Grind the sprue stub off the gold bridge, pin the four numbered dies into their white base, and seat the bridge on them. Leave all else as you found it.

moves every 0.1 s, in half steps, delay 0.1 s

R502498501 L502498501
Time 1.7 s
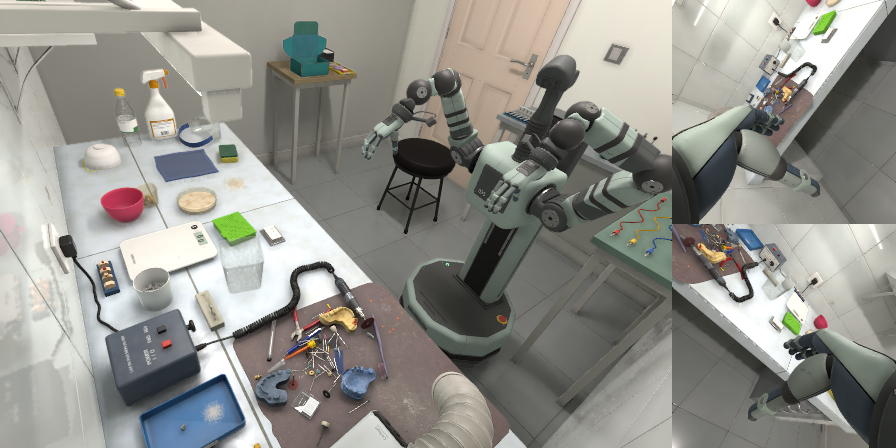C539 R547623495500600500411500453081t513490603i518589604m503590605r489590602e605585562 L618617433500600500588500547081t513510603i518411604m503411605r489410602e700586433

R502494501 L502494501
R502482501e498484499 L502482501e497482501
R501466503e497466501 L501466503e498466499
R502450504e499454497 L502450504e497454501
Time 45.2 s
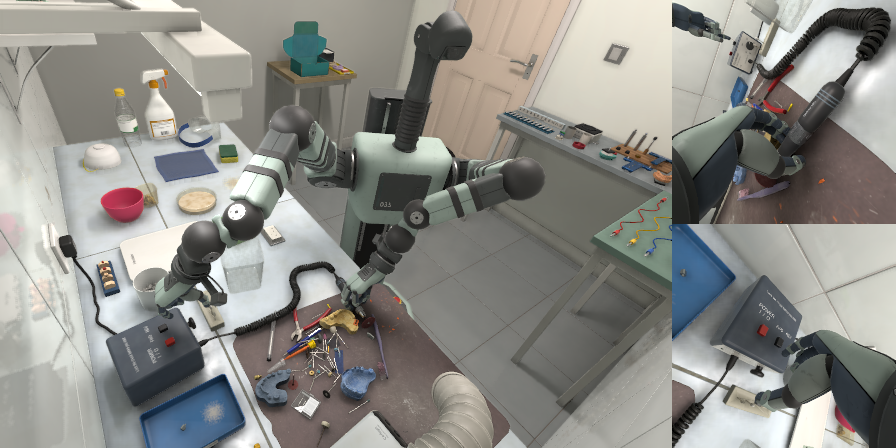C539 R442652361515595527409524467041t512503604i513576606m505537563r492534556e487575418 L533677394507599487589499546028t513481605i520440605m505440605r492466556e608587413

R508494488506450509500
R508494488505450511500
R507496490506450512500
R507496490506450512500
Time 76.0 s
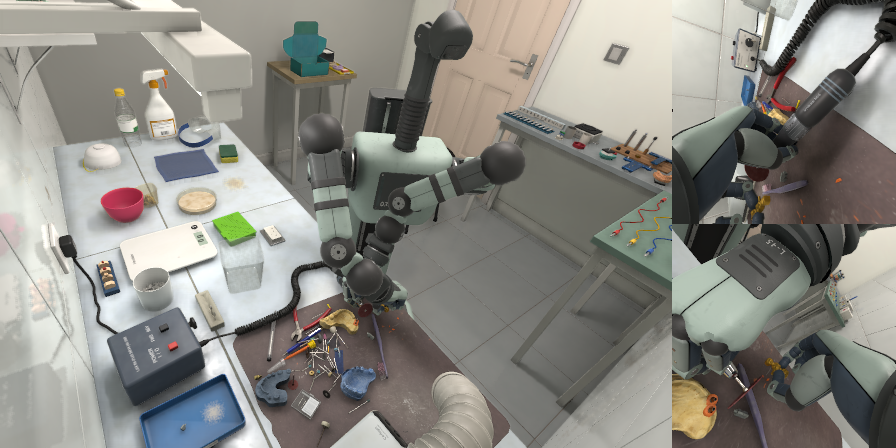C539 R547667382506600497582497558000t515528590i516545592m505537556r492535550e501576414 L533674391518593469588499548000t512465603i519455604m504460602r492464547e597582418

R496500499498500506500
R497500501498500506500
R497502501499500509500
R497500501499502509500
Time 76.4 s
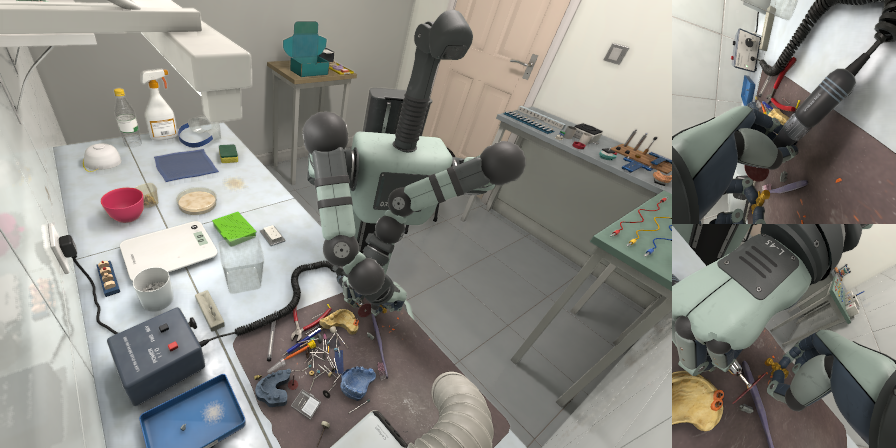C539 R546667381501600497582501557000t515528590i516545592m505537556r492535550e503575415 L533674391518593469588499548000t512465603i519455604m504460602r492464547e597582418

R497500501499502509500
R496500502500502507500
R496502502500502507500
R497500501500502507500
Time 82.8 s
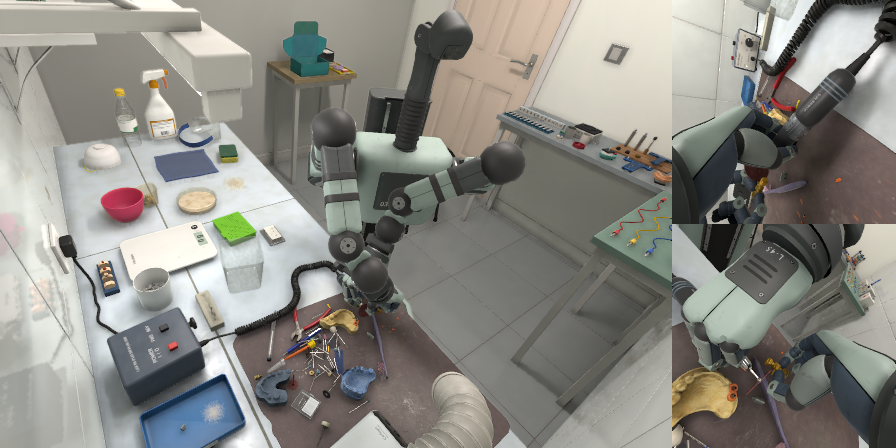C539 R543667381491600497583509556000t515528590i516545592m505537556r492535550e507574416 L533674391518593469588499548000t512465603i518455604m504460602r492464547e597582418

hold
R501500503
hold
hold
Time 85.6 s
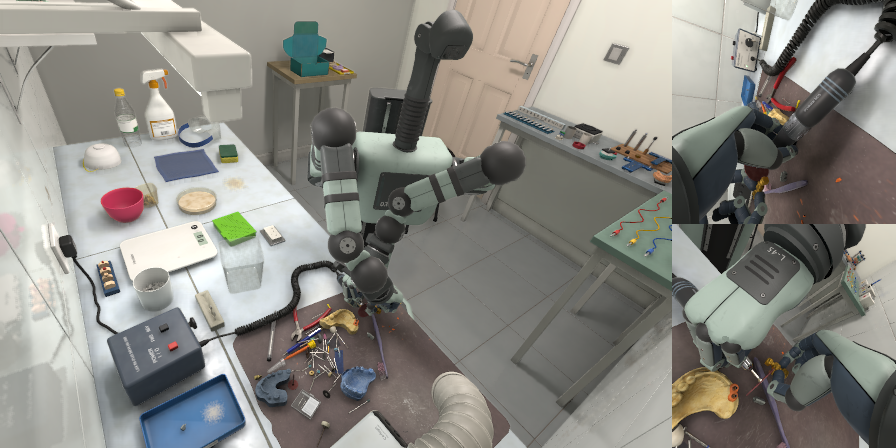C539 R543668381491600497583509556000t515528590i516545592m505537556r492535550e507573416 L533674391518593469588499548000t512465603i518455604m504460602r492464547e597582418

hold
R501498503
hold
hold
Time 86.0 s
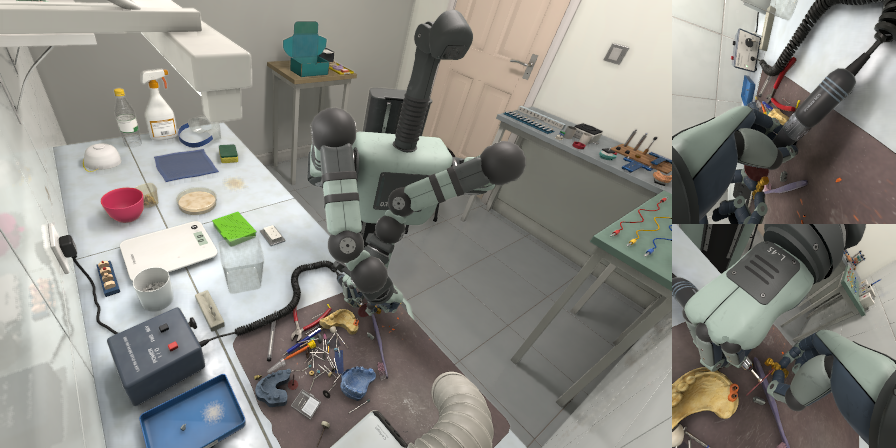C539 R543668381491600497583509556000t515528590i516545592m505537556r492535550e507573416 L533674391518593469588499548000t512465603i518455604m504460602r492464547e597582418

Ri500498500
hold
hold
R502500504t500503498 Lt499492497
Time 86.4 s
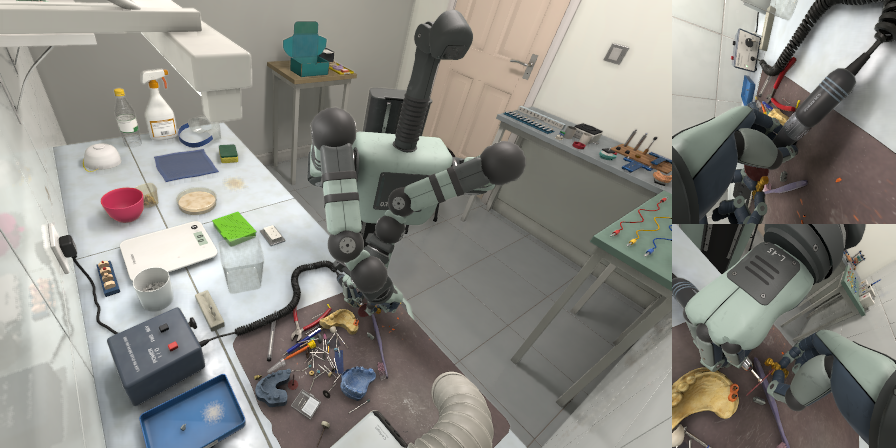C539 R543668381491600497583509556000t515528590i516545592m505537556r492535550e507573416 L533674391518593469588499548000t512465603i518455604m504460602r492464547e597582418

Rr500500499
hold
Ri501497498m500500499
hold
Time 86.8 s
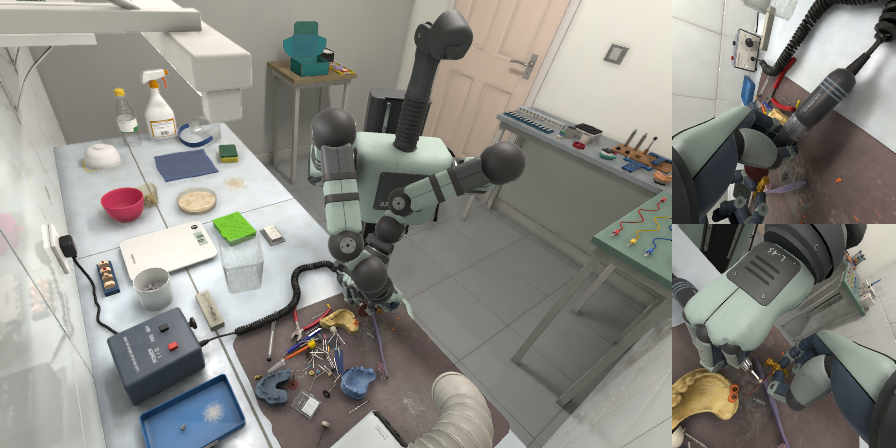C539 R543668381491600497583509556000t514528590i516545592m505537556r492535550e507573416 L533674391518593469588499548000t512465603i518455604m504460602r492464547e597582418

Rr500501500
hold
Rr500501499
hold
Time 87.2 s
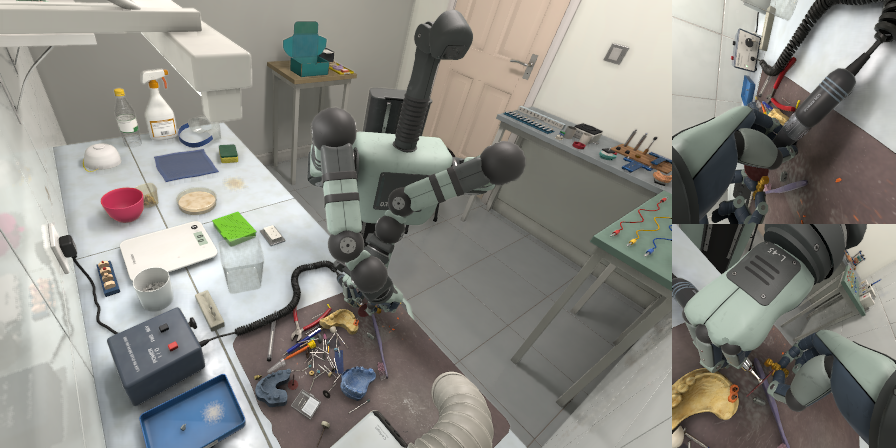C539 R543668381491600497583509556000t514528590i516545592m505537555r492535549e507573416 L533674391518593469588499548000t512465603i518455604m504460602r492464547e597582418

hold
Rt501504499m500501499
hold
Rt501505498i500496499
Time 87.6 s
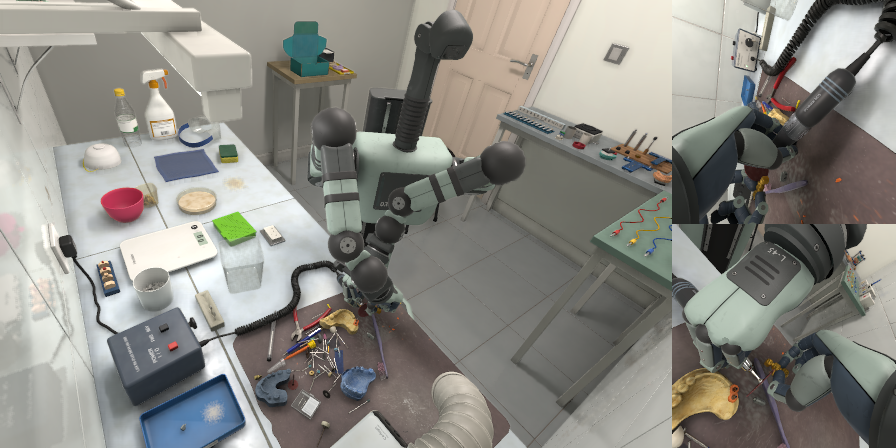C539 R543668381491600497583509556000t514528590i516545592m505537555r492536548e507573416 L533674391518593469588499548000t512465603i518455604m504460602r492464547e597582418

Rm500500499r500500499
hold
Ri501496498
hold
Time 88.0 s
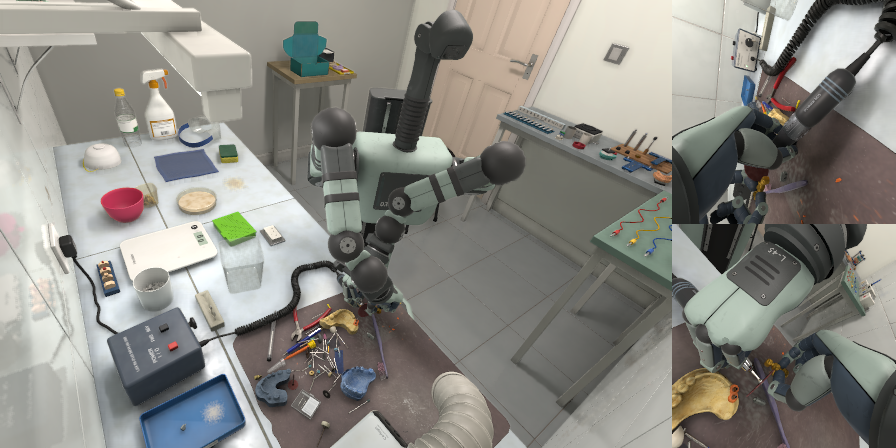C539 R543668381491600497583509556000t514528590i516545592m505538554r492536548e507573416 L533674391518593469588499548000t512465603i518455604m504460602r492464547e597582418

hold
Rm500500499
Ri501495498
Rt502506497r500501499
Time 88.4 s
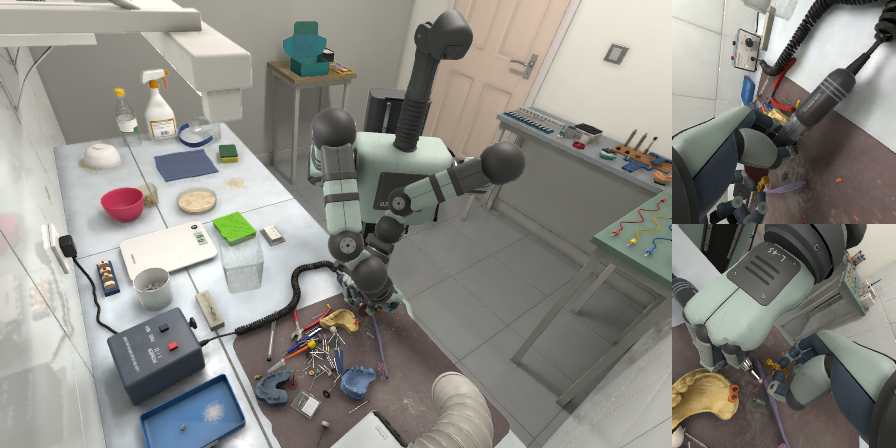C539 R543668381491600497583509556000t514528590i516545592m505538553r492536548e507573416 L533674391518593469588499548000t512465603i518455604m504460602r492464547e597582418

hold
Ri500495497
hold
hold
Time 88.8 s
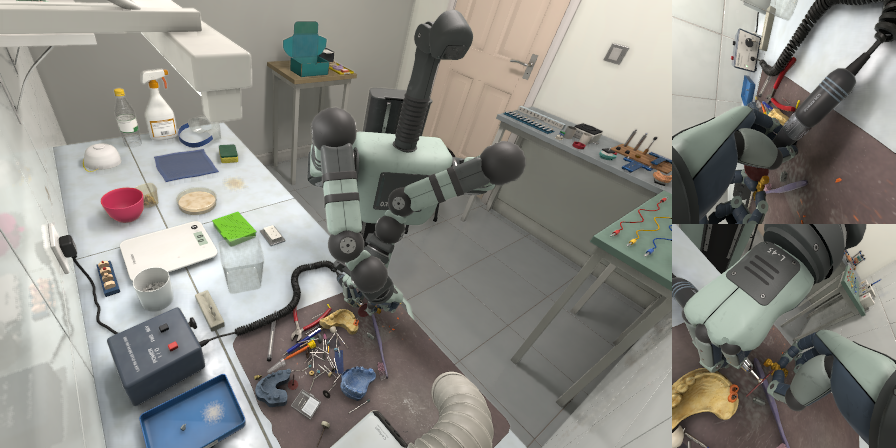C539 R543668381491600497583509556000t514528590i516544592m505538553r492537547e507573416 L533674391518593469588499548000t512465603i518455604m504460602r492464547e597582418

hold
hold
hold
hold
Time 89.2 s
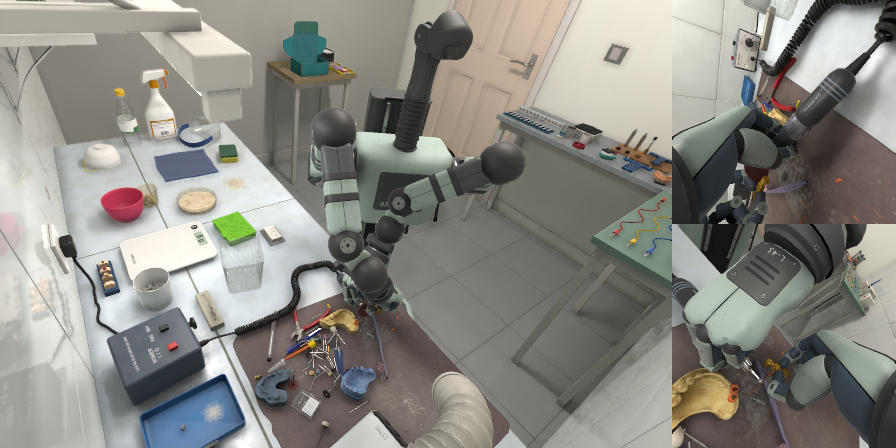C539 R543668381491600497583509556000t514528590i516544592m505538553r492537547e507573416 L533674391518593469588499548000t512465603i518456604m504460602r492464547e597582418

hold
hold
hold
hold
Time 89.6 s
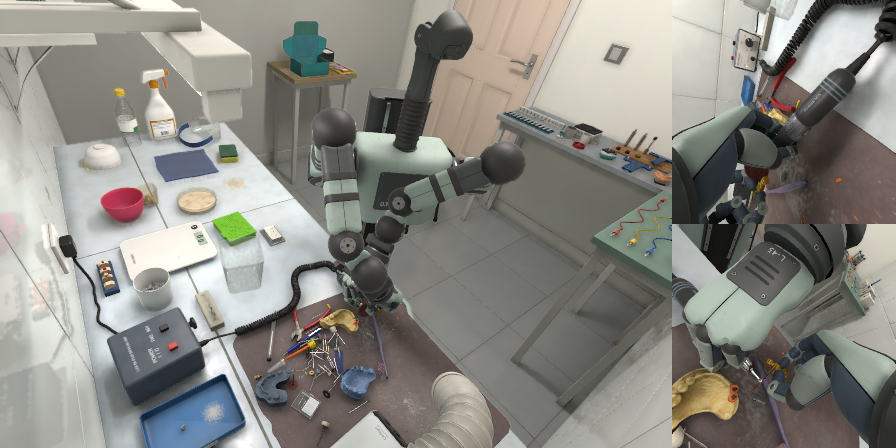C539 R543668381491600497583509556000t514528590i516544592m505538553r492537547e507573416 L533674391518593469588499548000t512465603i518456604m504460602r492464547e597582418

hold
hold
hold
hold
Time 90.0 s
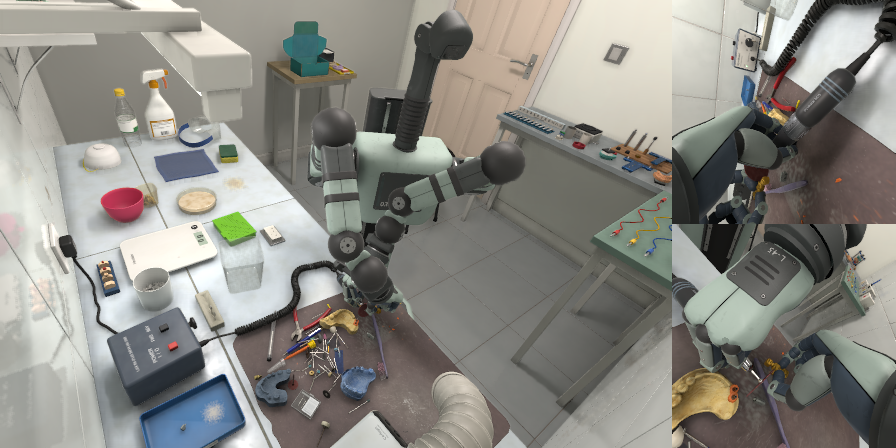C539 R543668381491600497583509556000t514528590i516544592m505538553r492537547e507573416 L533674391518593469588499548000t512465603i518456604m504460602r492464547e597582418

hold
hold
hold
hold
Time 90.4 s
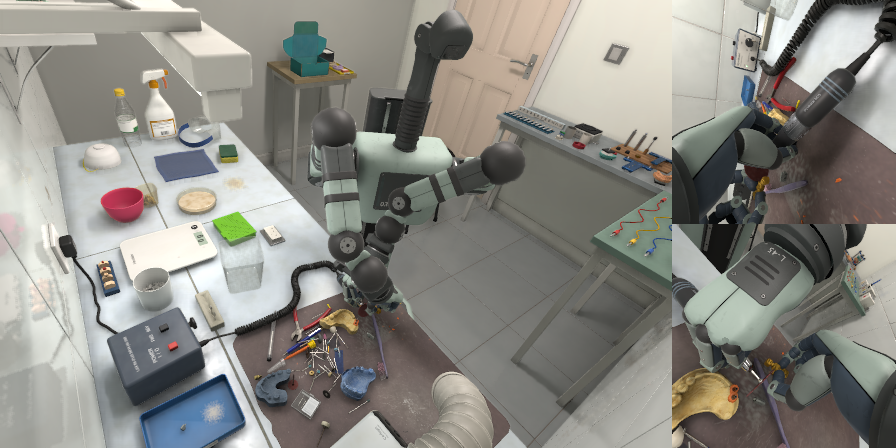C539 R543668381491600497583509556000t514528590i516544592m505538553r492537547e507573416 L533674391518593469588499548000t512465603i518456604m504460602r492464547e597582418

hold
hold
hold
hold
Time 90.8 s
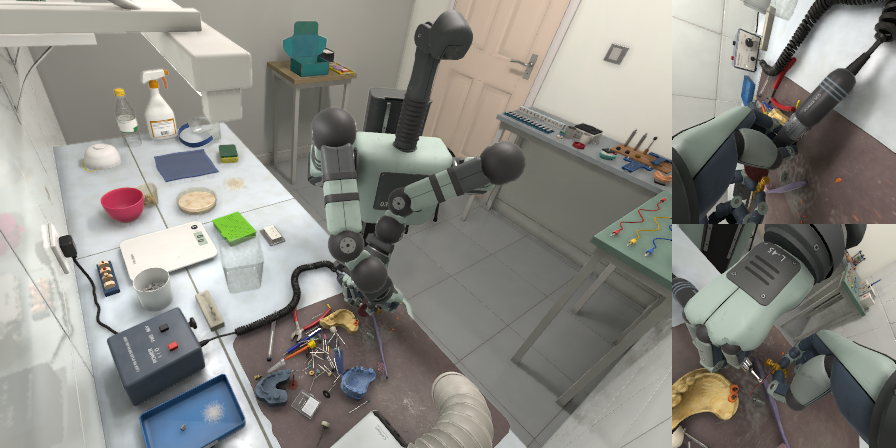C539 R543668381491600497583509556000t514528590i516544592m505538553r492537547e507573416 L533674391518593469588499548000t512465603i518456604m504460602r492464547e597582418

hold
hold
hold
hold
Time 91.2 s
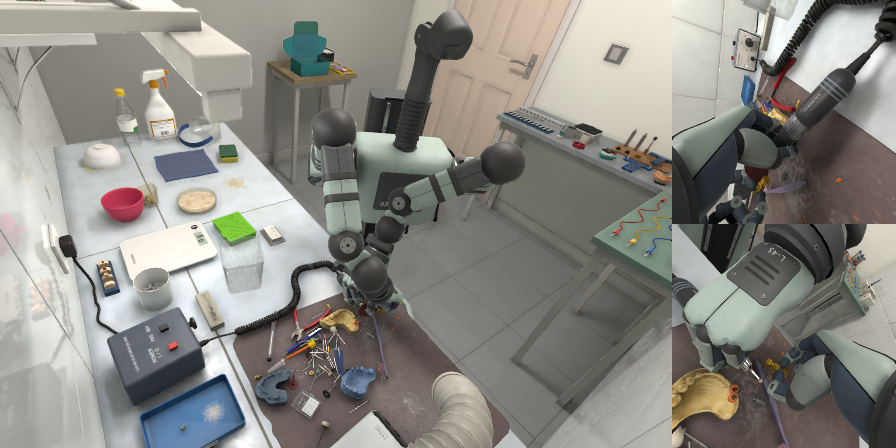C539 R543668381491600497583509556000t514528590i516544592m505538553r492537547e507573416 L533674391518593469588499548000t512465603i518456604m504460602r492464547e597582418

hold
hold
hold
hold
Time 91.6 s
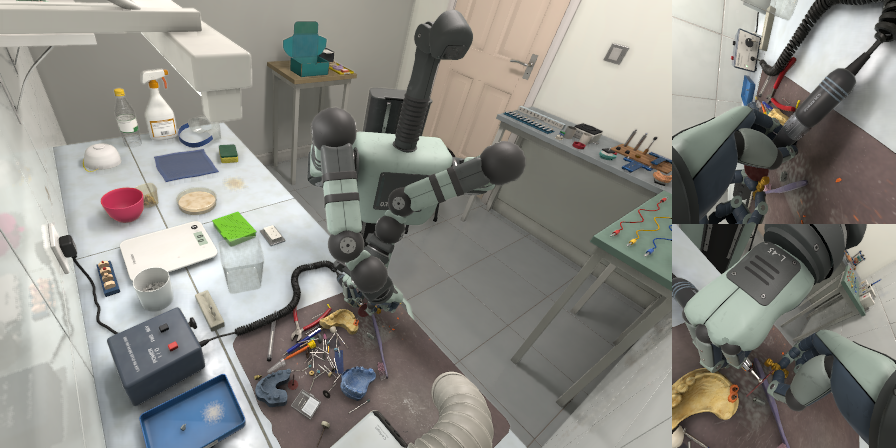C539 R543668381491600497583509556000t514528590i516544592m505538553r492537547e507573416 L533674391518593469588499548000t512465603i518456604m504460602r492464547e597582418

hold
hold
hold
hold
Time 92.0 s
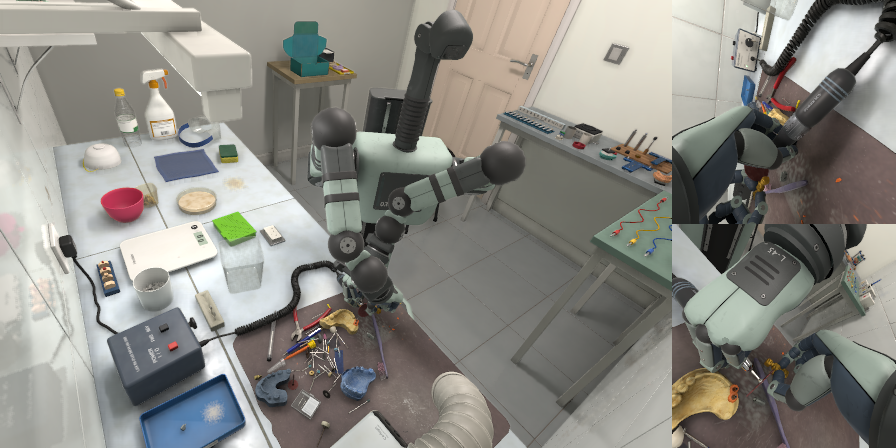C539 R543668381491600497583509556000t514528590i516544592m505538553r492537547e507573416 L533674391518593469588499548000t512465603i518456604m504460602r492464547e597582418

hold
hold
hold
hold
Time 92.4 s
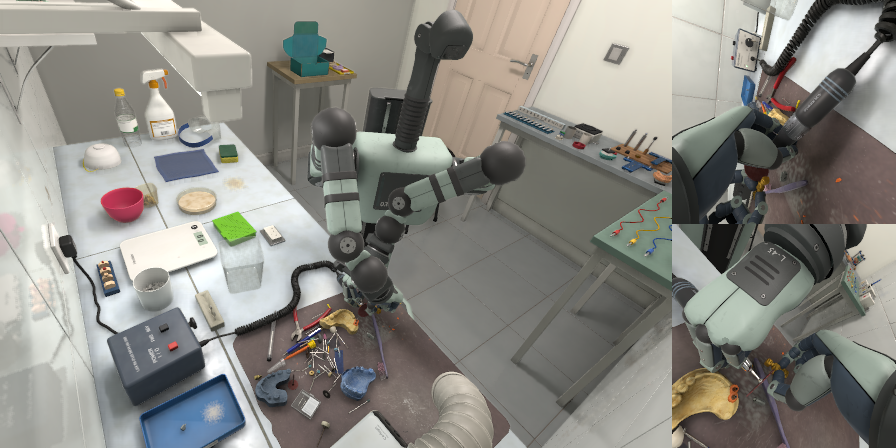C539 R543668381491600497583509556000t514528590i516544592m505538553r492537547e507573416 L533674391518593469588499548000t512465603i518456604m504460602r492464547e597582418

hold
hold
hold
hold
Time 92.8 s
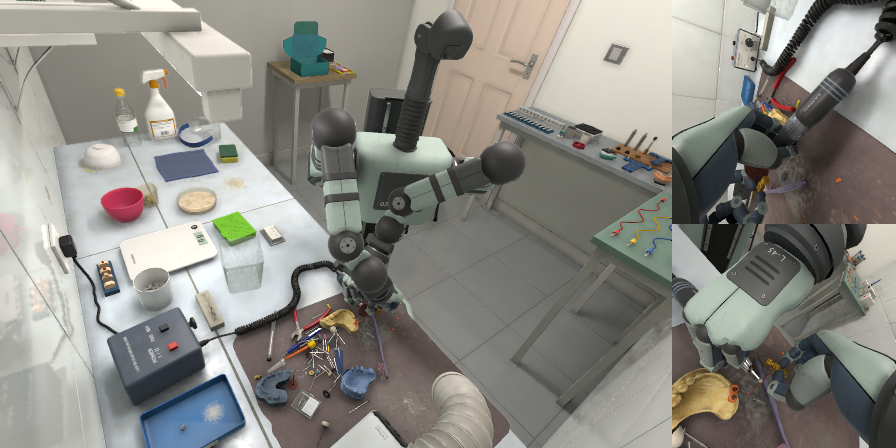C539 R543668381491600497583509556000t514528590i516544592m505538553r492537547e507573416 L533674391518593469588499548000t512465603i518456604m504460602r492464547e597582418

hold
hold
hold
hold
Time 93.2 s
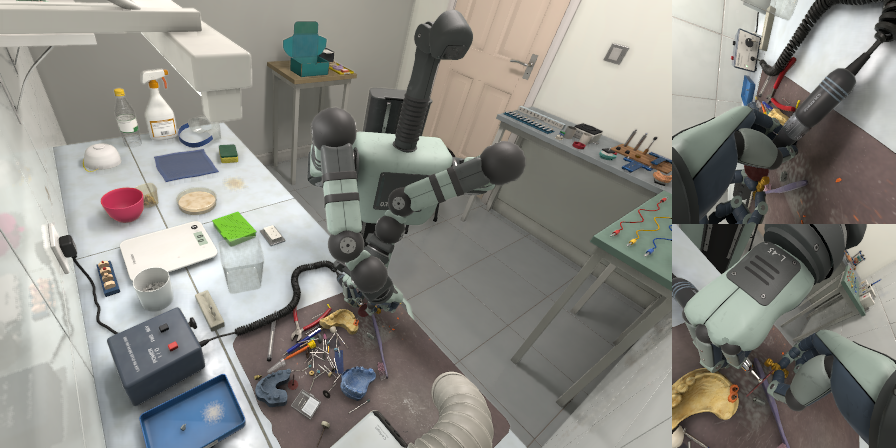C539 R543668381491600497583509556000t514528590i516544592m505538553r492537547e507573416 L533674391518593469588499548000t512465603i518456604m504460602r492464547e597582418

hold
hold
hold
hold
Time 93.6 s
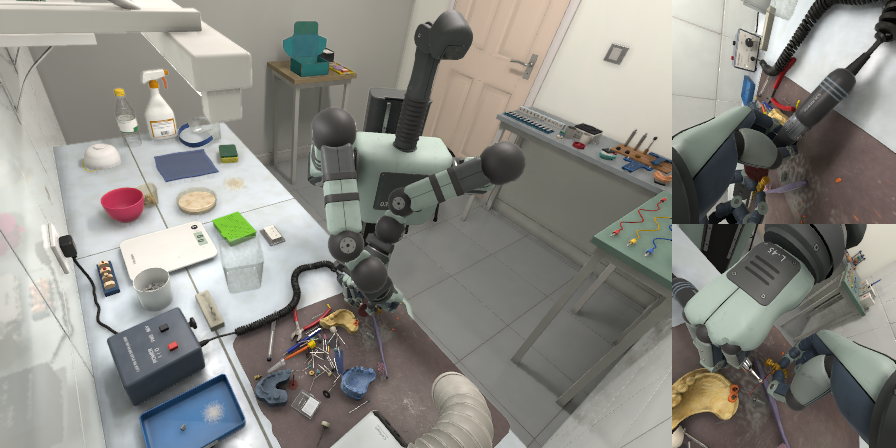C539 R543668381491600497583509556000t514528590i516544592m505538553r492537547e507573416 L533674391518593469588499548000t512465603i518456604m504460602r492464547e597582418

hold
hold
hold
hold
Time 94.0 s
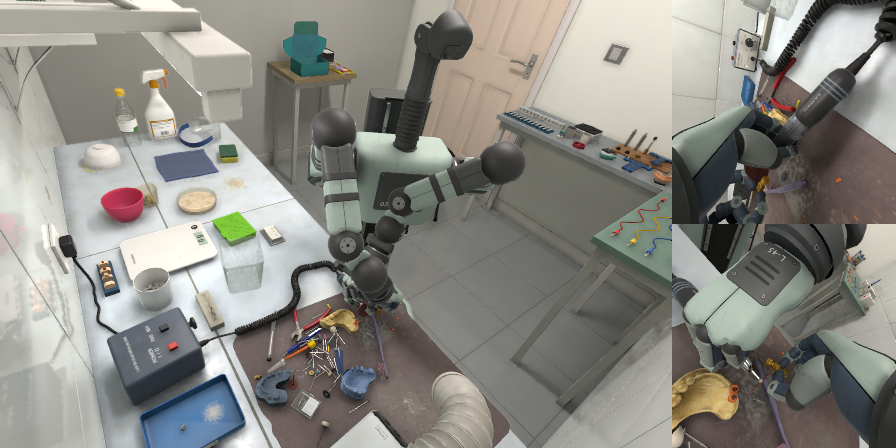C539 R543668381491600497583509556000t514528590i516544592m505538553r492537547e507573416 L533674391518593469588499548000t512465603i518456604m504460602r492464547e597582418

hold
hold
hold
Lm501504498
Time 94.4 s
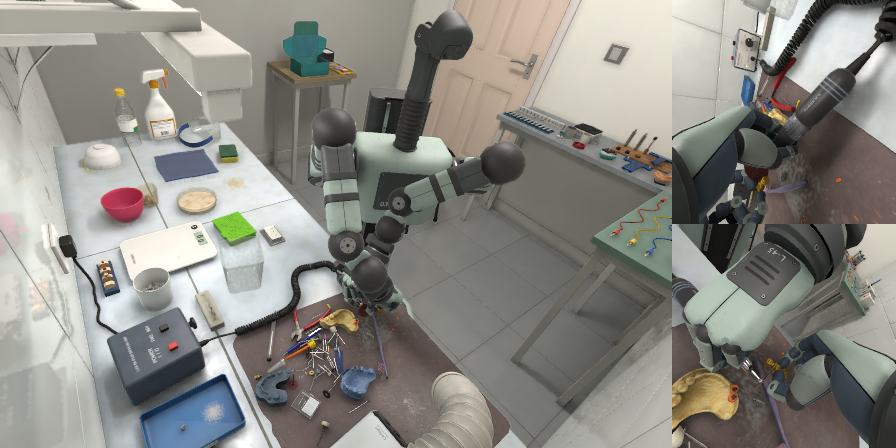C539 R543668381491600497583509556000t514528590i516544592m505538553r492537547e507573416 L533674391518593469588499548000t512465603i518456604m504460602r492464547e597582418

hold
hold
Lm500503498
hold
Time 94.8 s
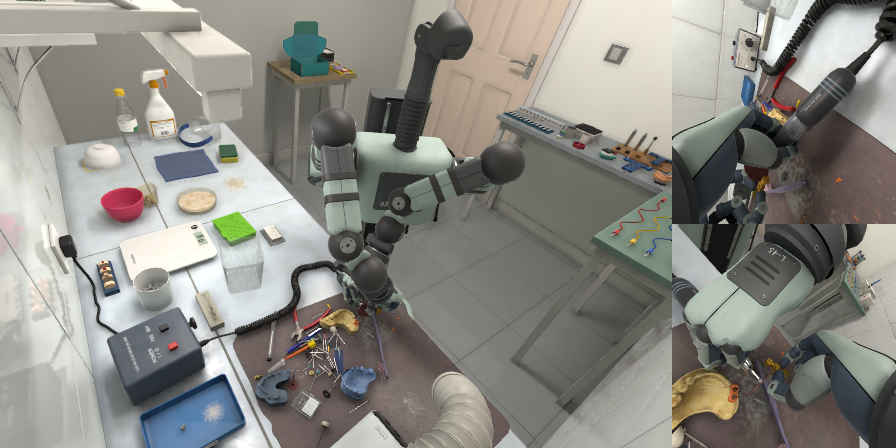C539 R543668381491600497583509556000t514528590i516544592m505538553r492537547e507573416 L533674391518593469588499548000t512465603i518456604m505460602r492464547e597582418

hold
Li500505498
hold
hold
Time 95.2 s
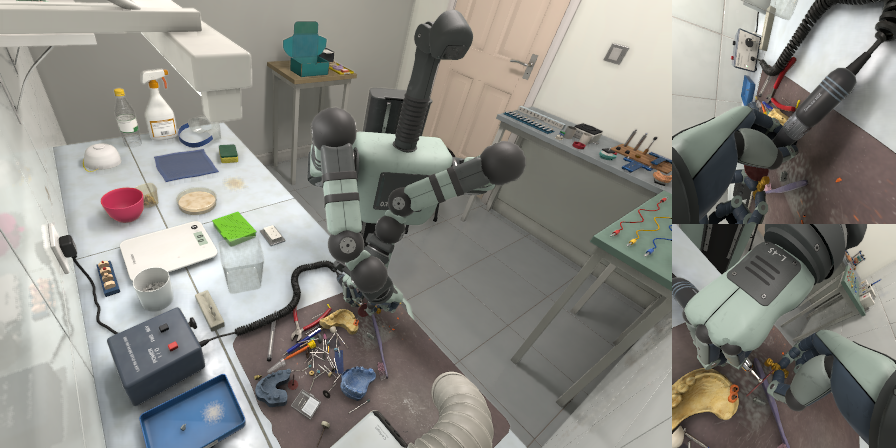C539 R543668381491600497583509556000t514528590i516544592m505538553r492537547e507573416 L533674391518593469588499548000t512465603i519456604m505460602r492464547e597582418

hold
hold
hold
hold
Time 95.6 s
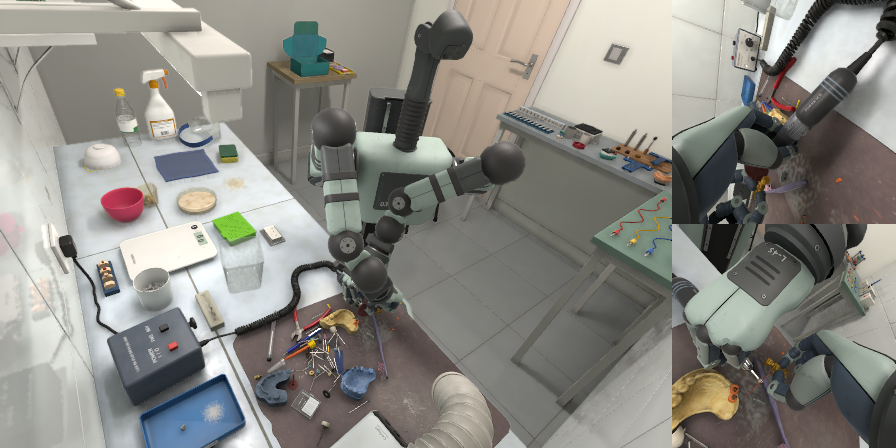C539 R543668381491600497583509556000t514528590i516544592m505538553r492537547e507573416 L533674391518593469588499548000t513465603i519456603m505460602r492464547e597582418

hold
hold
R501496503
hold
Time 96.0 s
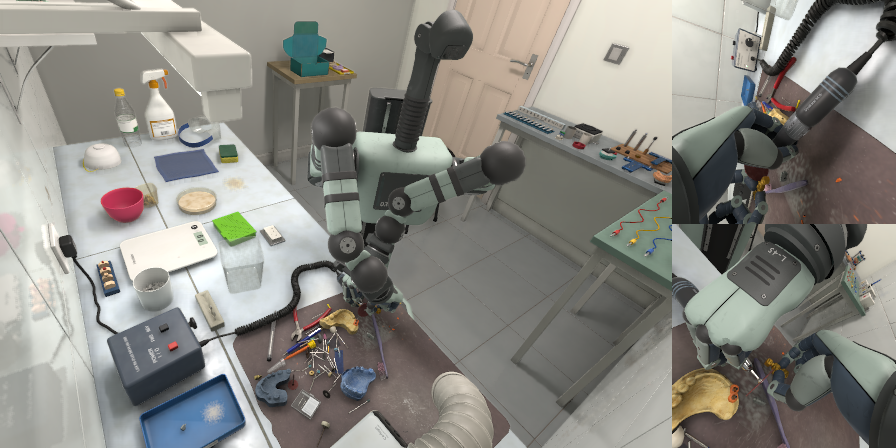C539 R543668381491600497583509556000t514528590i516544592m505538553r492537547e507573416 L533674391518593469588499548000t513465603i519456603m505460602r492464547e597582418

hold
R502500501
hold
Lm499504498
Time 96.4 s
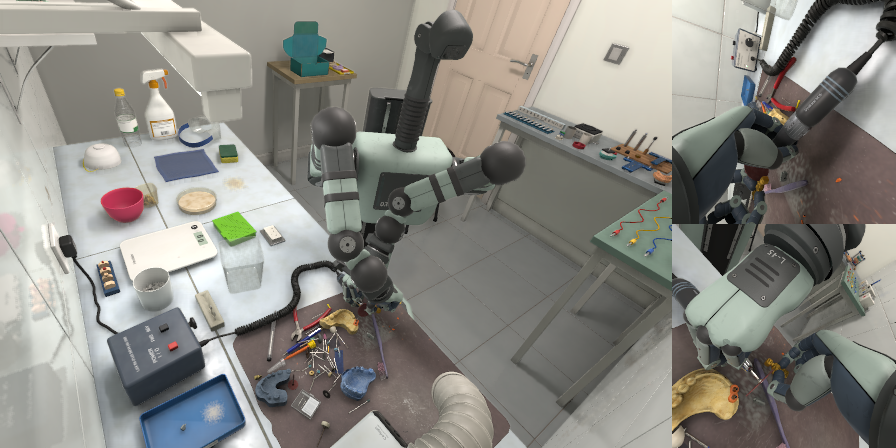C539 R543667381491600497583509556000t514528590i516544592m505538553r492537547e507573416 L533674391518593469588499548000t513465603i519456603m505460602r492464547e597582418

R501498503
hold
Lt499491497
hold
